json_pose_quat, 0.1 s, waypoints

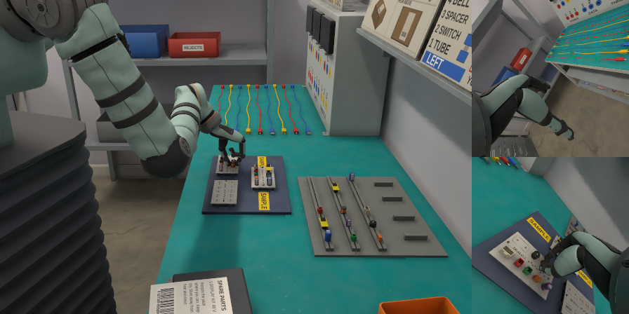R 427 -345 33, 1 -2 -100, 35 -93 2, 2, tips 13 28 104, 13 49 105, 5 37 60. L 554 83 255, 0 0 -100, -100 0 0, 81, tips 13 10 103, 18 -89 104, 3 -89 105. Base. Camera -493 -743 511, 84 35 -42, 38 -92 -2
{"right": {"position": [0.427, -0.345, 0.033], "rotation": [0.010, 0.984, 0.180, 0.001], "gripper": 0.002, "thumb": [0.013, 0.028, 0.104], "index": [0.013, 0.049, 0.105], "middle": [0.005, 0.037, 0.060]}, "left": {"position": [0.554, 0.083, 0.255], "rotation": [0.000, 0.707, -0.707, -0.002], "gripper": 0.081, "thumb": [0.013, 0.010, 0.103], "index": [0.018, -0.089, 0.104], "middle": [0.003, -0.089, 0.105]}, "base": [0.000, 0.000, 0.000]}

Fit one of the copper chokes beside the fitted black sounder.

{"right": {"position": [0.427, -0.345, 0.032], "gripper": 0.000, "thumb": [0.013, 0.030, 0.104], "index": [0.014, 0.048, 0.106], "middle": [0.006, 0.036, 0.061]}, "left": {"position": [0.553, 0.082, 0.255], "rotation": [0.000, 0.707, -0.707, -0.001]}, "base": [0.000, 0.000, -0.001]}
